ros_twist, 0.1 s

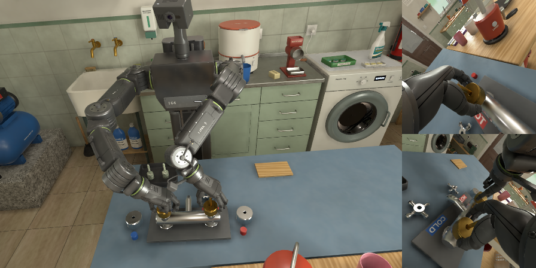R 618 -72 93, 0 0 -100, -7 100 0, 48, tips 12 9 104, 20 70 105, 5 69 106, -8 34 55, -18 33 50. L 620 77 93, 0 0 -100, -33 -94 0, 49, tips 12 -9 104, 20 -70 106, 6 -70 106, -9 -34 55, -18 -32 50. Base. Camera 1136 67 735, -82 -1 -57, 3 100 -6

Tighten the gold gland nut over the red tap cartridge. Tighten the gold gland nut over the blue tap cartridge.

right_twist: {linear: {x: -0.001, y: -0.002, z: -0.004}, angular: {x: 0.00, y: 0.00, z: 0.00}}
right_gripper: {position: 0.041}
right_thumb: {thumb_x: -0.001, thumb_y: 0.024, thumb_z: 0.000}
right_index: {index_x: 0.000, index_y: -0.026, index_z: 0.000}
right_middle: {middle_x: 0.000, middle_y: -0.031, middle_z: 0.000}
right_ring: {ring_x: 0.000, ring_y: 0.000, ring_z: 0.000}
right_little: {little_x: 0.000, little_y: 0.000, little_z: 0.000}
left_twist: {linear: {x: -0.001, y: 0.001, z: -0.004}, angular: {x: 0.00, y: 0.00, z: 0.00}}
left_gripper: {position: 0.042}
left_thumb: {thumb_x: -0.001, thumb_y: -0.024, thumb_z: 0.000}
left_index: {index_x: 0.000, index_y: 0.019, index_z: 0.000}
left_middle: {middle_x: 0.000, middle_y: 0.025, middle_z: 0.000}
left_ring: {ring_x: 0.000, ring_y: 0.000, ring_z: 0.000}
left_little: {little_x: 0.000, little_y: 0.000, little_z: 0.000}
cmd_vel: {linear: {x: 0.000, y: 0.000}, angular: {z: 0.00}}
